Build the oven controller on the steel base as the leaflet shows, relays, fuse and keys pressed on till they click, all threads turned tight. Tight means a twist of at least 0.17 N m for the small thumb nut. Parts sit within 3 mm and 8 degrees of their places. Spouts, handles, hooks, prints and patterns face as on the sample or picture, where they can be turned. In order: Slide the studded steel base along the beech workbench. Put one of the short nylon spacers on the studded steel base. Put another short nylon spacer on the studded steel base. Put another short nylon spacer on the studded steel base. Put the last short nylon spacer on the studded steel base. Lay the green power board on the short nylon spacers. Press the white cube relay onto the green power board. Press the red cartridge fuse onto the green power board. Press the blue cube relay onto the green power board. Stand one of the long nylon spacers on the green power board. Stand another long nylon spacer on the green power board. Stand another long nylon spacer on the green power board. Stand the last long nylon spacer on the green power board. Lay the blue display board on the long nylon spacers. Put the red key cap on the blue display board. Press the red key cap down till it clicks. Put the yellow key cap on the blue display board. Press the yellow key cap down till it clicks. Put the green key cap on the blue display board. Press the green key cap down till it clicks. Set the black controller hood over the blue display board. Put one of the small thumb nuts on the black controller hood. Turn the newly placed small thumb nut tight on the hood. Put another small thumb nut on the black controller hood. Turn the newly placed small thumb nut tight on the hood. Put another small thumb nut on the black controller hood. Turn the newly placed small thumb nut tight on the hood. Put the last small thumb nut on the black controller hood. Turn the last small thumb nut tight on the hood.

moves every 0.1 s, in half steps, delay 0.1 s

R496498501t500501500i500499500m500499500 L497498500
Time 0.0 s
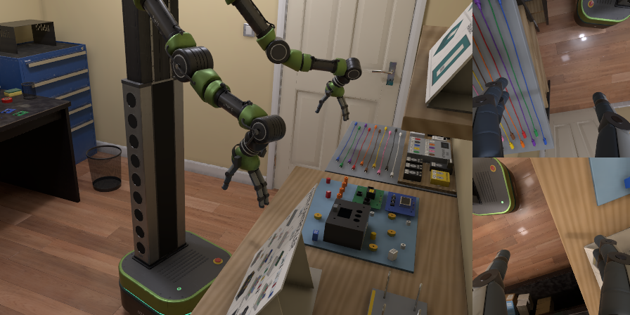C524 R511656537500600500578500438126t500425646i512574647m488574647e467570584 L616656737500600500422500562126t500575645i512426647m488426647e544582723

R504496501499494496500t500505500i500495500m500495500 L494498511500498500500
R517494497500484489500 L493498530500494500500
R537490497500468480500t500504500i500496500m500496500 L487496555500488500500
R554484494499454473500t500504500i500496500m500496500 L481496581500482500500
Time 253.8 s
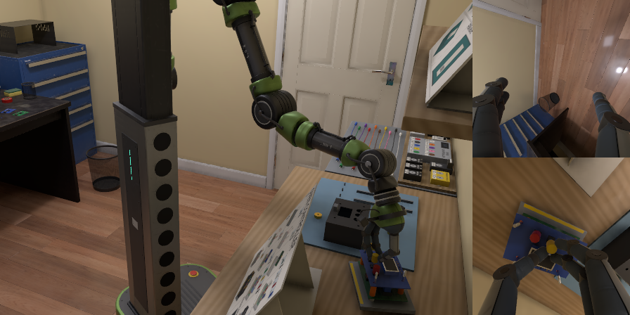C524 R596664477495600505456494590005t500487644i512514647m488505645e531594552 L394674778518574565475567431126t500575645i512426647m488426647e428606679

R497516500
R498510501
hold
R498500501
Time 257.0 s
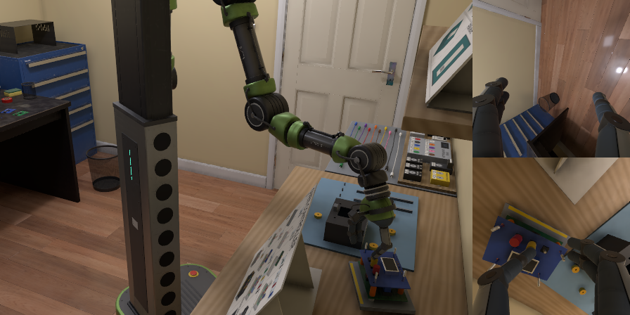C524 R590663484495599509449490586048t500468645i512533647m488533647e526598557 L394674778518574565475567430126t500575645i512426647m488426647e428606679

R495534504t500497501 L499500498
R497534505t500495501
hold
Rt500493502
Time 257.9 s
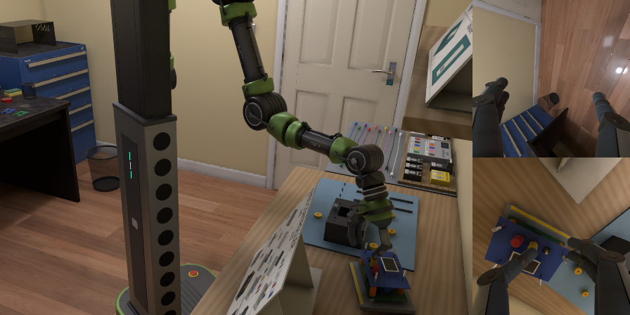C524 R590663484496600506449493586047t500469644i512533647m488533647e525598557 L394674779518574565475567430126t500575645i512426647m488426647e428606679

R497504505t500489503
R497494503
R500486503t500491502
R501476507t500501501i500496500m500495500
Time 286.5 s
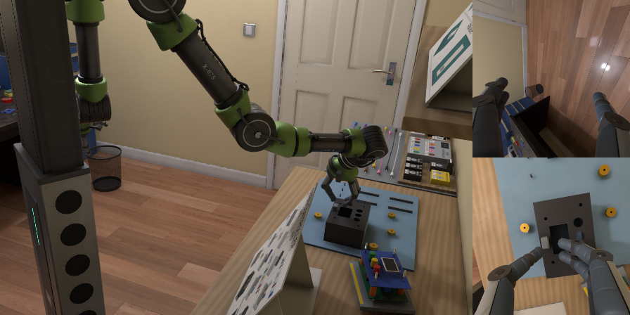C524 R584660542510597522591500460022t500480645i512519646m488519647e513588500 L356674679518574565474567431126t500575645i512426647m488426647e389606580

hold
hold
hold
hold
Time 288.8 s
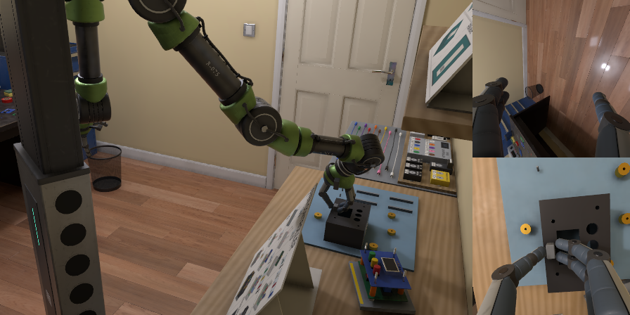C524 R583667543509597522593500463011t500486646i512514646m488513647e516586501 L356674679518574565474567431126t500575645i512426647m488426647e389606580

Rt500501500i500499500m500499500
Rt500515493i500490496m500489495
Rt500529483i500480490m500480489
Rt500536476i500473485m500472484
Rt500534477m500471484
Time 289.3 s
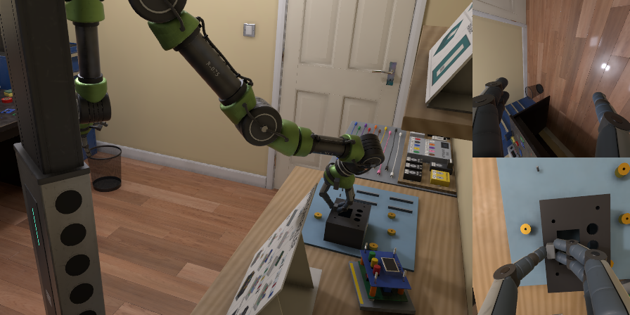C524 R583667543509597522593500463007t500488644i512512646m488513646e515586501 L356674679518574565474567431126t500575645i512426647m488426647e389606580

Rt500533478
hold
R498502498502500502500
hold
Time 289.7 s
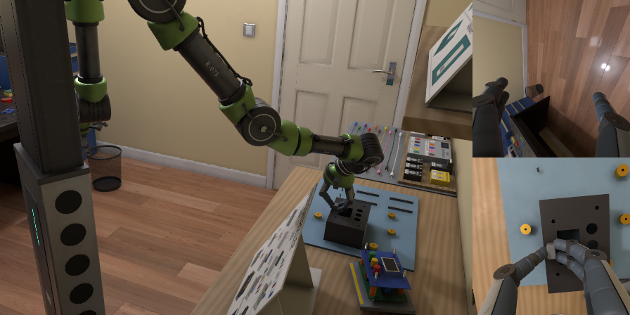C524 R583667543510597522593499463007t500488644i512512646m488513646e515586501 L356674679518574565474567431126t500575645i512426647m488426647e389606580

hold
R500486498
R500470496500502502500
R502444494500508502500
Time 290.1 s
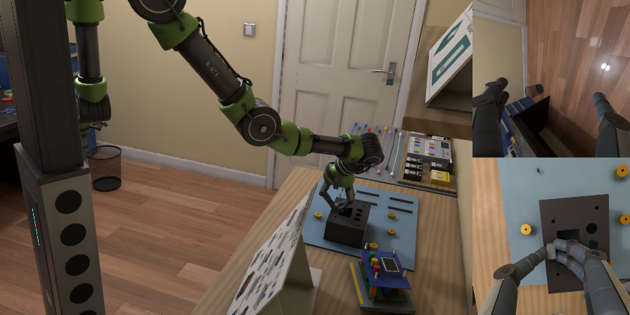C524 R583665543509597522593500462006t500489643i512512646m488513647e515587501 L356674679518574565474567431126t500575645i512426647m488426647e389606580

R504428488500518500500t500531480m500470483
R507426478500538498500t500530482i500471485
R509438466500558496500
R513448458498574496500
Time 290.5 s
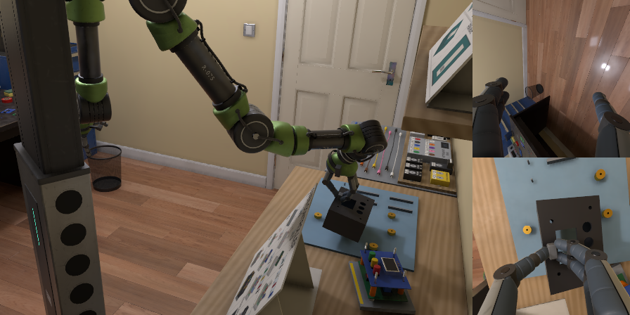C524 R585654540514597519584499445006t500490643i512513646m488513647e508591498 L356674679518574565474567431126t500575645i512426647m488426647e389606580

R516454451498580496500
R518458451496584496500
R518460451496584496500t500529482i500471483m500469482
R518458451496586496500
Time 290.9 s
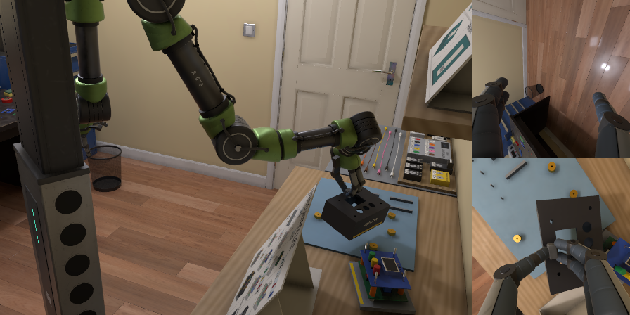C524 R588647532523597508548496412006t500490643i512513646m488513647e500597494 L356674679518574565474567431126t500575645i512426647m488426647e389606580

R518458451496584498500
R518458453494584498500
R518458453494584500500
R520458453494586500500
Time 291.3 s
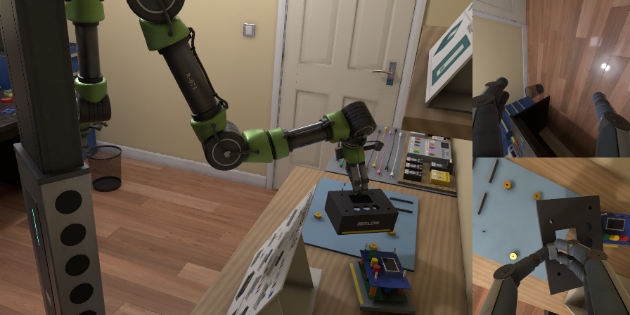C524 R592640523523597493499493400006t500490643i512513646m488513647e495599492 L356674679518574565474567431126t500575645i512426647m488426647e389606580

R520458451494586500500t500528483
R520458451494586500500
R520458451494584502500
R522458451494584502500
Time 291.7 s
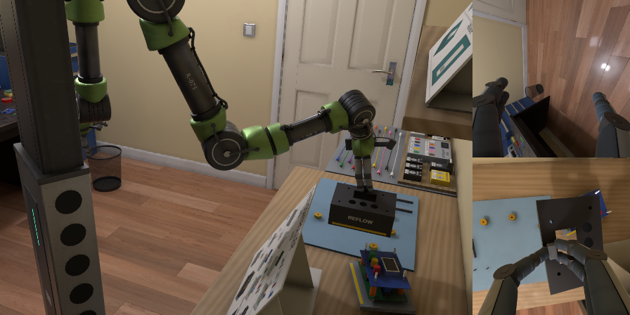C524 R596633514515597480450490414006t500490643i512513646m488513647e496598493 L356674679518574565474567431126t500575645i512426647m488426647e389606580

R522458451494584502500
R520460451494586504500
R520460451496584504500
R519464459498570504500
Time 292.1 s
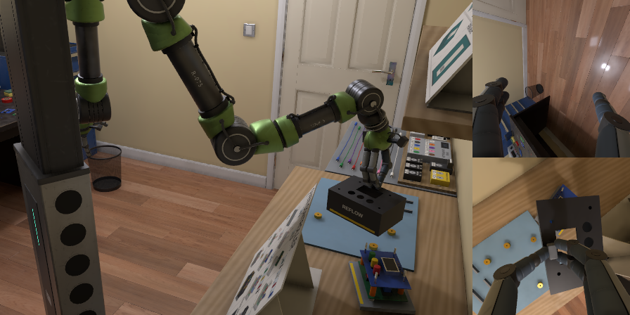C524 R599626506500596473415486449006t500490643i512513646m488513647e503595495 L356674679518574565474567431126t500575645i512426647m488426647e389606580

R513472468498554502500
R505482482498530502500t500528484i500470482m500468481
R500492490498514500500
R498496498
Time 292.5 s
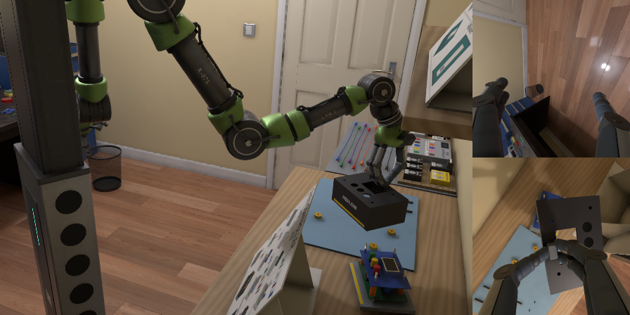C524 R601623502492596473405485472006t500490643i512513646m488513647e508592495 L356674679518574565474567431126t500575645i512426647m488426647e389606580

hold
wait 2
R498498498
R498498496t500527485
R496498490500500502500 B502501501
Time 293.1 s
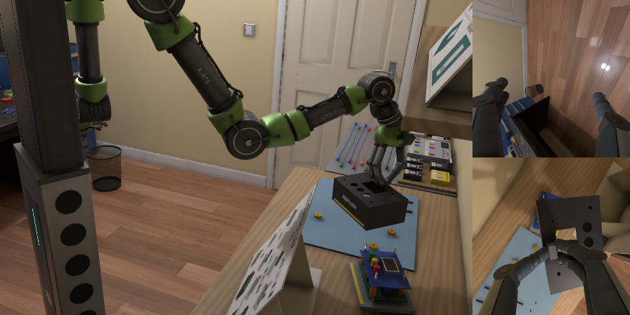C524 R601623502493596473405485472006t500490643i512513646m488513647e507592495 L356674679518574565474567431126t500575645i512426647m488426647e389606580

R494498486 B503501502
R491498482 B505502503
R489498478500502500500 B505502504
R487498472 B507502505
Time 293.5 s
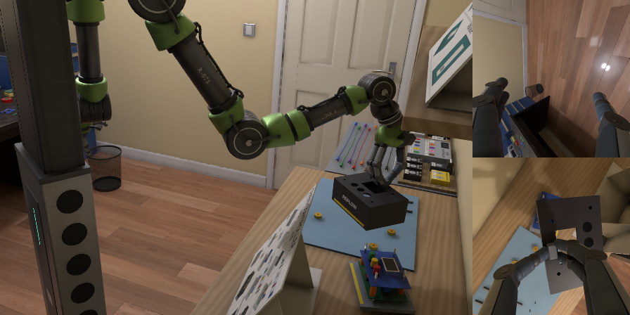C524 R601623502492596473406484471006t500490643i512513646m488513647e508593496 L356674680518574565475567431126t500575645i512426647m488426647e390606581

R485498466500504500500 B508503505
R485498460 B509503506
R483498458500504500500 B510504506
R481498454 B511504508
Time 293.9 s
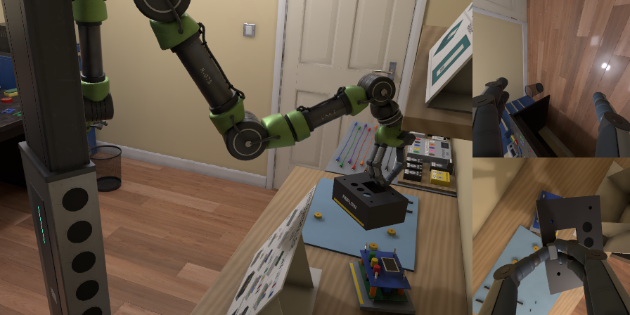C524 R601623502493596473405485471006t500490643i512513646m488513647e508594499 L355674682517574565476567430126t500575645i512426647m488426647e391606584

R480498450500504500500 B512505508
R478496446498504502500 B513505509
R476496442498506502500 B514505509
R475498438t500527486i500470482m500468480 B515505510
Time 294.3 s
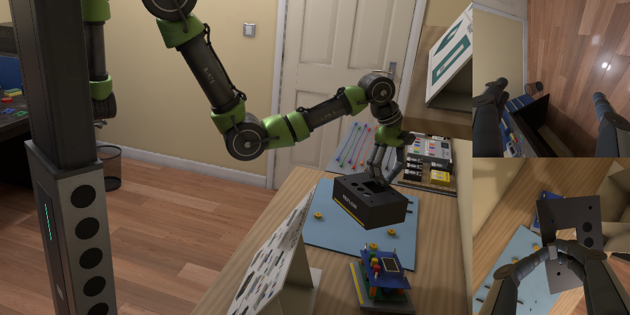C524 R601623503492596473405484471006t500490643i512513646m488513647e509596503 L354674685515574566477567430126t500575645i512426647m488426647e392606588

R475498438500504500500 B515505510
R473498433500504500500 B516506510
R474498431500506500500 B516506510
R473496431500506500500 B516506511
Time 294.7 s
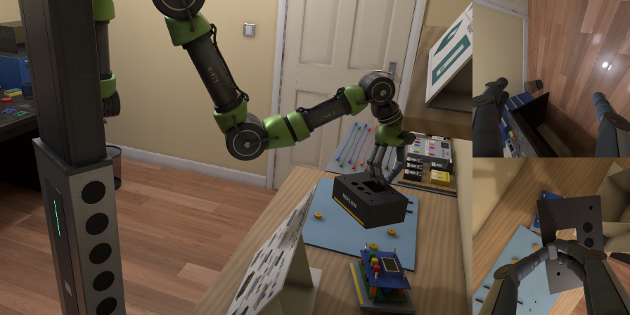C524 R602623503492596473406484471006t500490643i512513646m488513647e509598507 L353674689513574566479567429126t500575645i512426647m488426647e394606594

R471498431500506500500 B516506511
R472498428500506500500 B517506511
R472498428 B517506511
R473498430500506502500 B517506511
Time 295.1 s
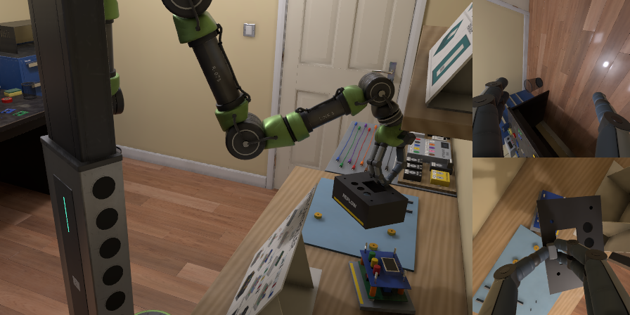C524 R602623503493596473405485472006t500490643i512513646m488513647e509600513 L351674693511574566482567428126t500575645i512426647m488426647e395606599

R471498430 B517506511
R472498429498506500500 B516506511
R472498431498504500500 B516506511
R473498433498506500500 B515506510
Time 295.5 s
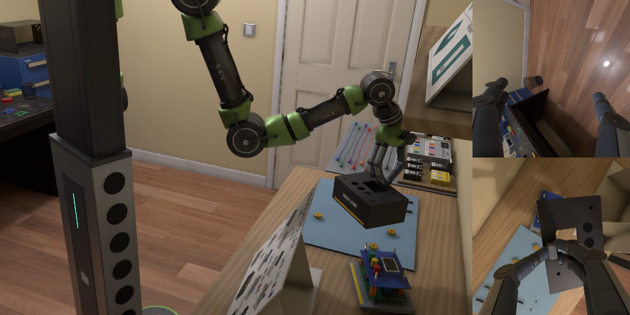C524 R602623503492596473405484471006t500490643i512513646m488513647e510601519 L350674698509574567484567428126t500575645i512426647m488426647e397606605

R473496435t500526486i500469481m500467479 B515506510
R475498439500506500500 B514506510
R477498441 B514505509
R479498445500504500500 B513504508
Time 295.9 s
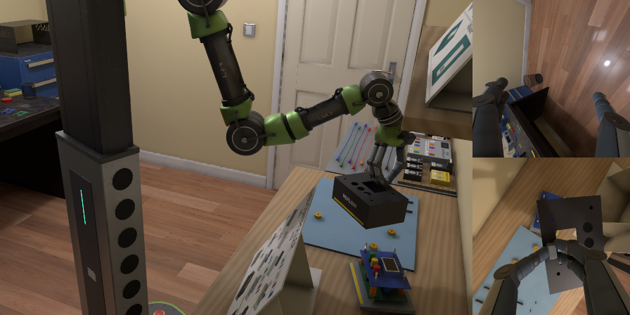C524 R601623503493596473405485472006t500489643i512513646m488512647e511602524 L348674701507574567486567427126t500575645i512426647m488426647e397606610

R481498447500504502500 B512504508
R481498451 B511504508
R480498455500504500500 B510504507
R482496461 B509503506
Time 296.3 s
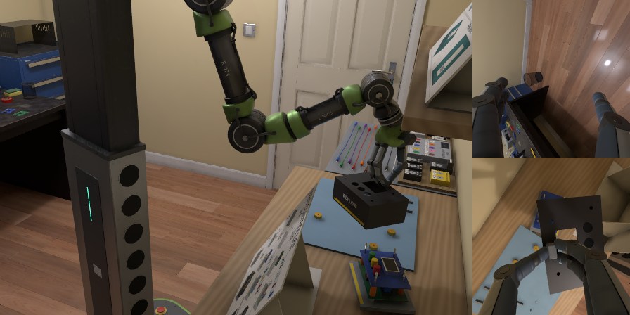C524 R602623502492596473406484471006t500489643i512513646m488512647e512602528 L347674704506574567488567427126t500575645i512426647m488426647e398606614

R485498465500502500500 B508503505
R487498469500502500500 B507503504
R490498474 B506502504
R491498480t500526488 B505502503
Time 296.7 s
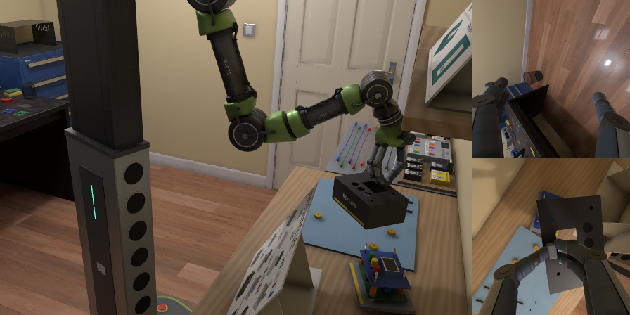C524 R601623502493596473405485471006t500489643i512513646m488512647e513602531 L346674706505574567489567427126t500575645i512426647m488426647e399606616

R493498485 B503501502
hold
Rt500527486
hold
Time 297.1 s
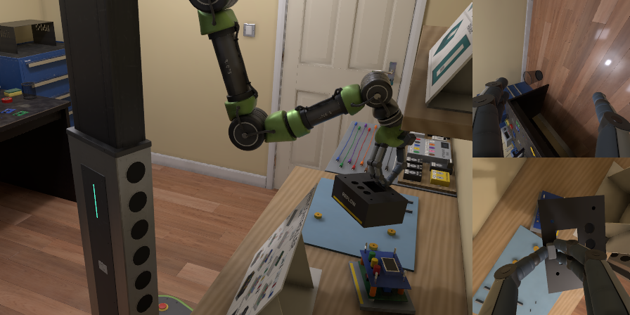C524 R601623502493596473405485471006t500488645i512512646m488512646e513602532 L346674707504574567489567427126t500575645i512426647m488426647e399606617

hold
hold
hold
hold
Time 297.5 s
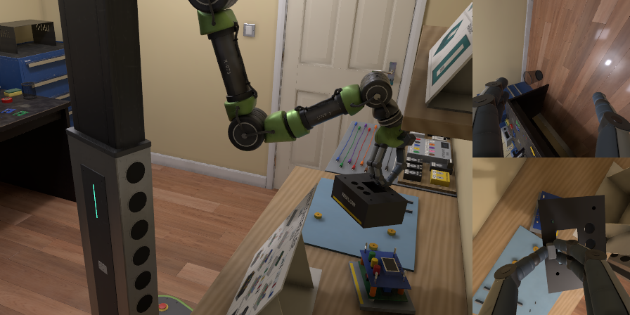C524 R601623502493596473405485471006t500488645i512512646m488512646e513602532 L345674707504574567489567427126t500575645i512426647m488426647e399606617

E486501
E459503
E428505
E407506
